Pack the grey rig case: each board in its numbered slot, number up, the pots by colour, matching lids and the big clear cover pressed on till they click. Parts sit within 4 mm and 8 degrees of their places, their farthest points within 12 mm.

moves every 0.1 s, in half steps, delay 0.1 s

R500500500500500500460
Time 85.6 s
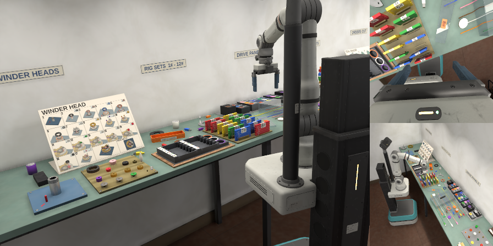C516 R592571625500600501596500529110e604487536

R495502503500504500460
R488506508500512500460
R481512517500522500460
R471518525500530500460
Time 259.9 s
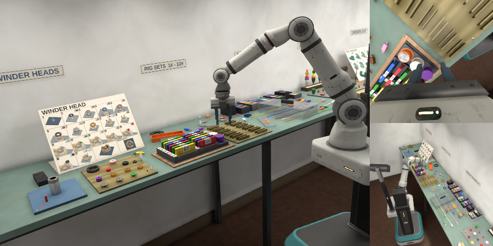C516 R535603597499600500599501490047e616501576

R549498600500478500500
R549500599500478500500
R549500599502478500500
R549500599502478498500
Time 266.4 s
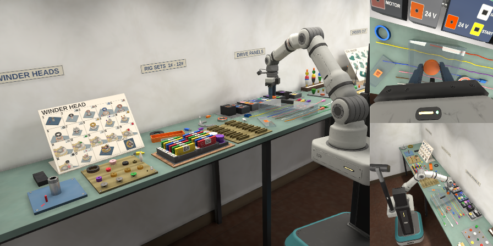C516 R622602713500600502562499579042e648513629

R406498436498524502500
R406498436500522500500
R408500434500522500500
R411500433500524502500
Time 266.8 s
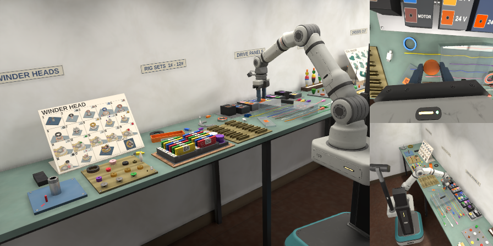C516 R602602699500600501574499567042e640509621

R413500431500524502500
R412498427500522500500
R414500425500522500500
R416500424498524500500
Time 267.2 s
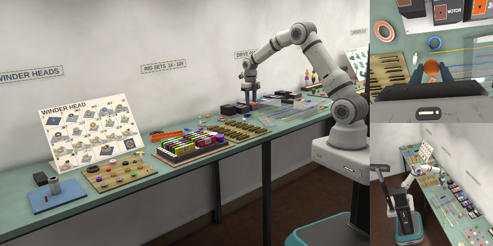C516 R583602684500600502585499553042e632506613

R419500422498524502500
R421498420500522502500
R423500419500522500500
R426500415500524500500
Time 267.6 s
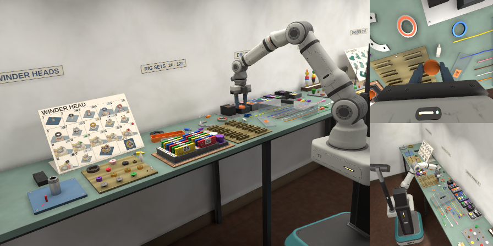C516 R566602666500600501593500538042e626505606

R427500413500524502500
R428498414500522502500
R428500414498522500500
R427502413498524500500
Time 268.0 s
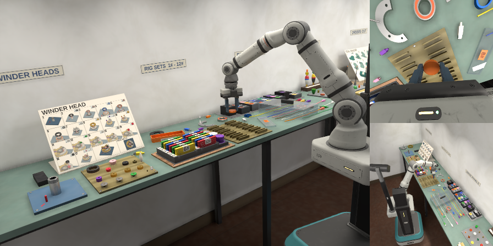C516 R550602648500600501598500521042e620505598

R428500414500524502500
R428498414500522502500
R428498414500522502500
R427500413500522500500
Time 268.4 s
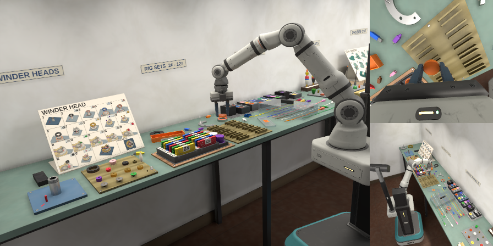C516 R534602629499600501600501504042e612506591

R429500412500524500500
R430502414498522502500
R435514423498520502500
R445526435500518500500
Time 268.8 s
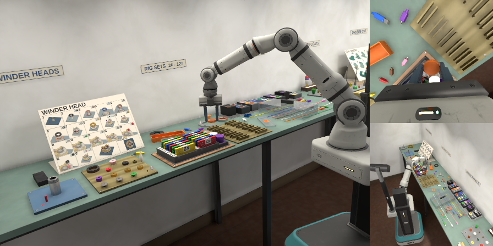C516 R519603610499600501599501488042e604510584

R465532459500512500500
R487528483
R498516498
hold
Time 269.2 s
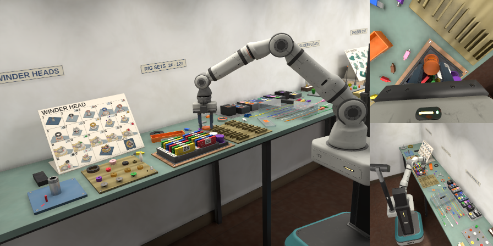C516 R513609603499600501598501481042e597515581

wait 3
R500500500
R500506500
R500514500
R500522500
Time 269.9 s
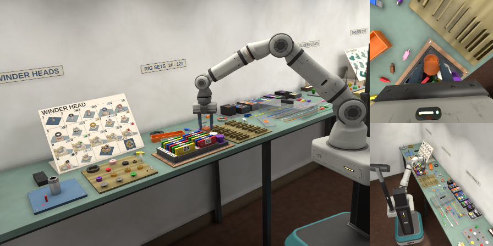C516 R513610603499600501598501481042e597516581

R500528500
R500528500
R500524500
R500528500
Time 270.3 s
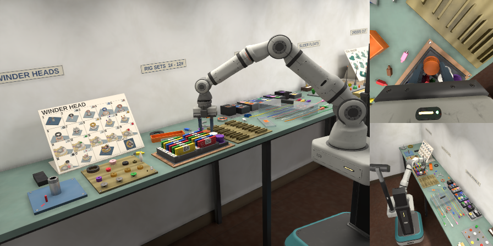C516 R513614603499600501598501481042e596517581

hold
hold
R500520500
R500512500
R500506500
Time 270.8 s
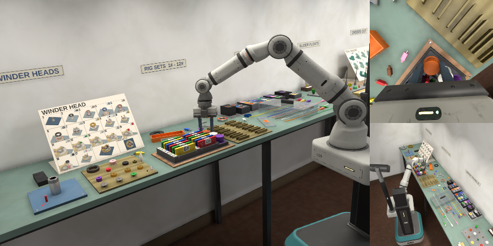C516 R513614603499600500598501481042e596517581

R500502500500500500510
R500500500500500500505
hold
hold
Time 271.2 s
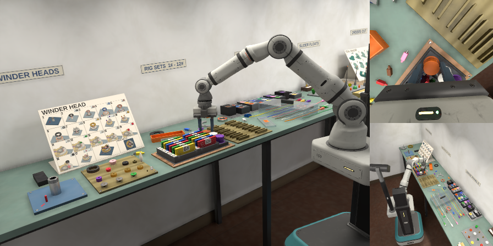C516 R513614603499600500598501481050e596517581

hold
hold
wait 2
R502480500
R506460503
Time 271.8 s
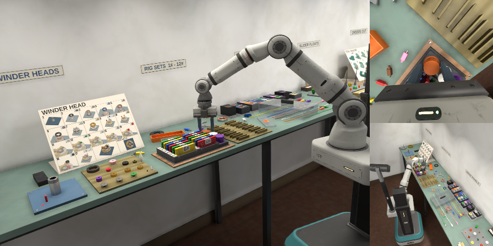C516 R513614603499600501598501481047e596517581

R525446519500496500500
R550448536500490500500
R572464552500486500500
R584484560500484500483
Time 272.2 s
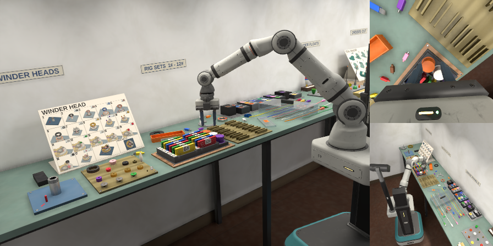C516 R518604606499600501599501484047e602511582

R588496563500484498500
R588498563500484498500
R588496563500482498500
R588496563500482500500
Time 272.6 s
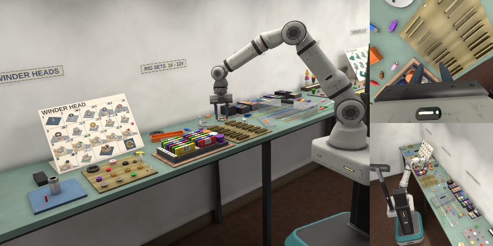C516 R536602620499600501600501496036e614503585

R588496563500482500500
R588498563500484498500
R588498563500484498500
R588496563500484500500
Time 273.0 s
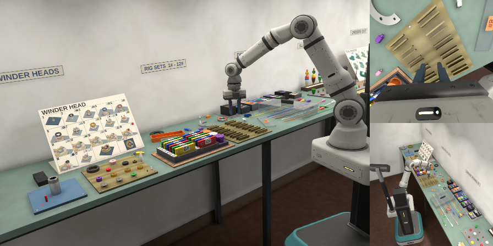C516 R555601634499600500600501509030e625499589

R588496563500482500500
R586496563502482498500
R586498563502484498500
R586496563500484498500
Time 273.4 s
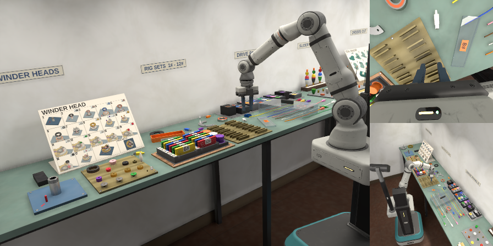C516 R574601647499600501598501522030e634496592

R588498563500482498500
R586498565500482500500
R586496563500484500500
R588496563500484498500
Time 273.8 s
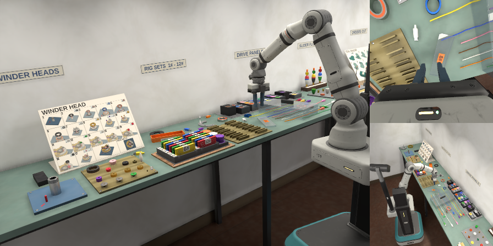C516 R593600661499600501594501534030e641495596

R588496563502482498500
R586496565502482500500
R586498565500484500500
R586498565500484498500
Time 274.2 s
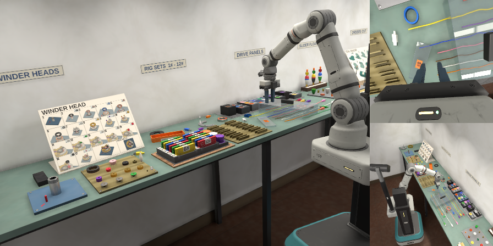C516 R612599675499600501589500546030e648496600

R586498565500482498500
R586496563500482498500
R581498558500486500500
R570498550502488500500
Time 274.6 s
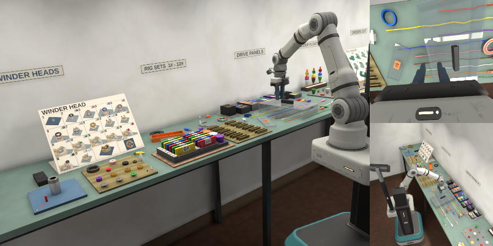C516 R630599689500600500582500557030e653498608

R550498538502490498500
R530498524500494498500
R514500511
hold
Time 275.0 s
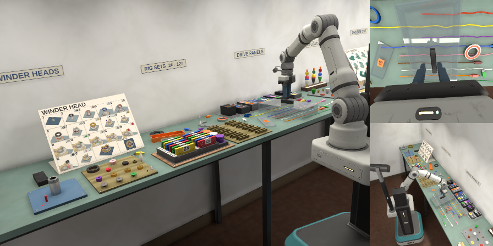C516 R642598697500600501578500563030e657500613

hold
hold
hold
R500512500500498500500
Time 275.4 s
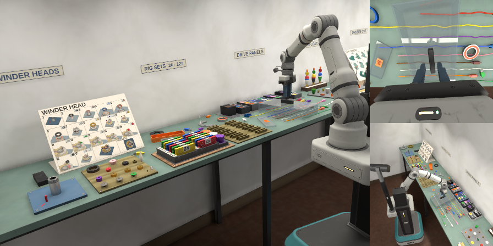C516 R643599698500600501578500563030e657501614

R502526500500496500500
R502538502
R502542502
R500536500
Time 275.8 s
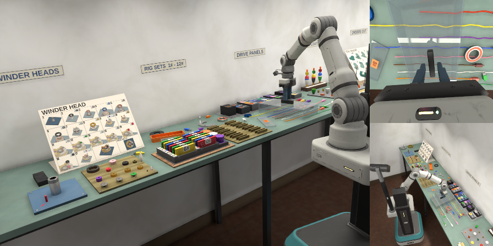C516 R643605698500600501577500564030e657502616

R500524498
hold
R500502500
hold
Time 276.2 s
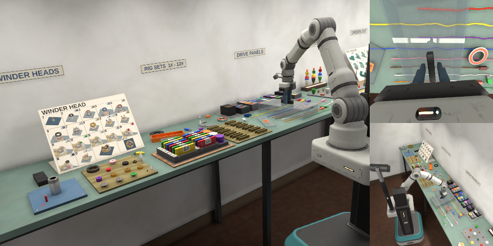C516 R643609698500600501577500564030e656503618

R500500500502500500478
hold
R500500500500500500500
hold
hold
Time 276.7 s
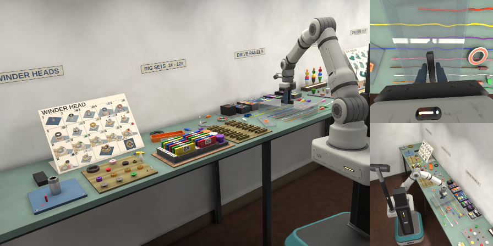C516 R643609698500600501577499564018e656503617

hold
hold
hold
R500480500
R500454500
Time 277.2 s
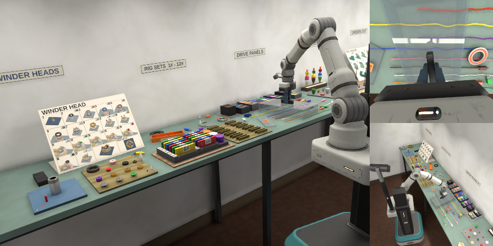C516 R643609698500600501577499564016e656503618

R498422498
R491404492500498500500
R463420469500490500500
R435450445500480500500
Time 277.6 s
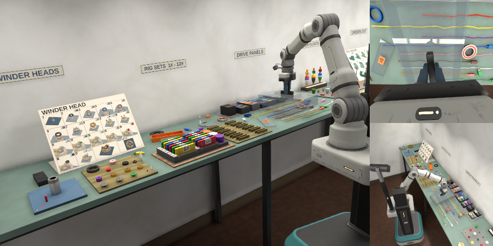C516 R642592697500600501576499565016e657500612

R419478432500476500500
R415492429500476500500
R415500429500476500500
R413500429500476502500
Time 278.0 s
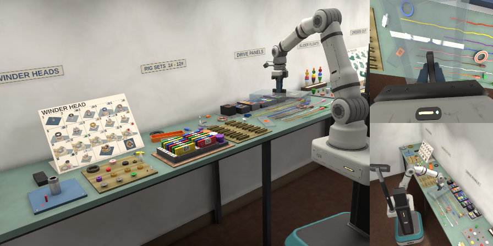C516 R624588682500600502563499577016e653495601

R416500428498476502500
R415498429498474500500
R413498429500474500500
R413498429500476502500
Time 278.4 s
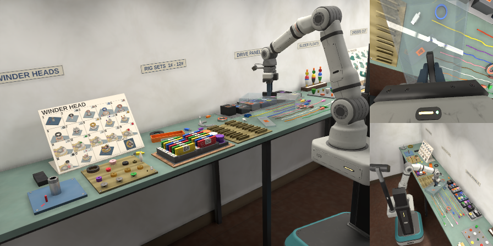C516 R606588667500600501548499588016e649492593

R415498429500476502500
R415500429500476500500
R413500429500476500500
R413498429500476502500
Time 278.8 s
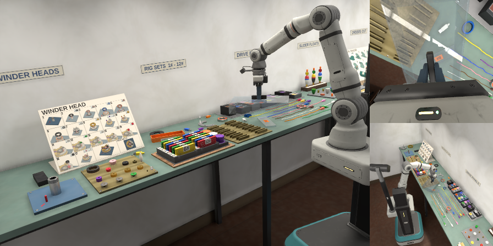C516 R588588651500600502531499595016e645492587

R413498431498474502500
R415498431498474500500
R413500429500476500500
R413498429500476502500
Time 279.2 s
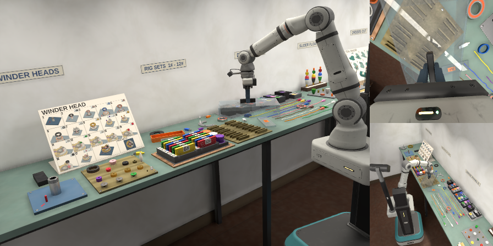C516 R569588636500600501513499599016e639492584

R415498429500476502500
R413500431500476502500
R413500431500476500500
R413498429500476500500
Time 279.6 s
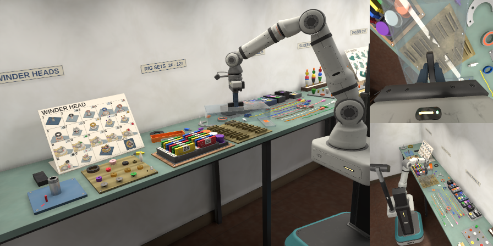C516 R550588620499600501495499600016e630495581

R413498429498476502500
R413498429498474502500
R413500431500474500500
R413500431500476500500
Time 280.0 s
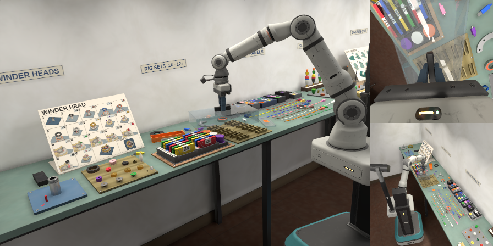C516 R532588605499600500476499597016e619499579

R415498429500476502500
R415498429500476502500
R413498429500476502500
R413500431500476502500
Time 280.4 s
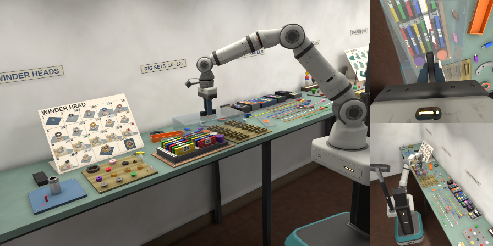C516 R514588589499600501459499591016e606507574

R421500435500478500500
R429500442500482500500
R450504460500488502500
R473506479498492502500
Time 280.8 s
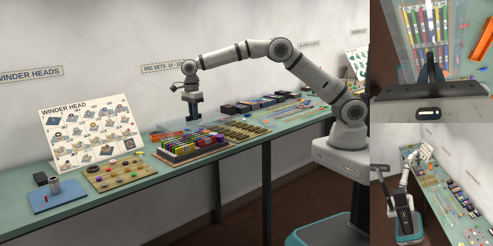C516 R497589576499600501446499584016e592519569

R491502492498494502500
hold
hold
hold
hold
